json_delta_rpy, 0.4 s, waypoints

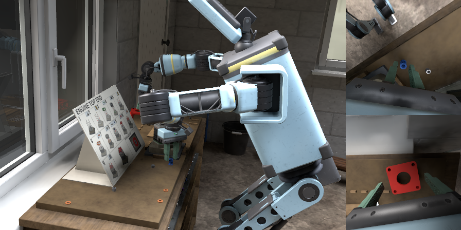R 654 -464 98, 17 4 -98, 21 -98 0, 108. L 363 92 58, -1 0 -100, 71 71 -1, 30. Base. Camera 128 1473 665, 16 -94 -29, -98 -19 7

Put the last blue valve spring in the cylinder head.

{"right": {"position": {"x": -0.1, "y": -0.2, "z": 0.1}}, "left": {"position": {"x": 0.0, "y": 0.2, "z": -10.1}, "rotation": {"roll": 0.0, "pitch": -0.1, "yaw": 0.0}}}
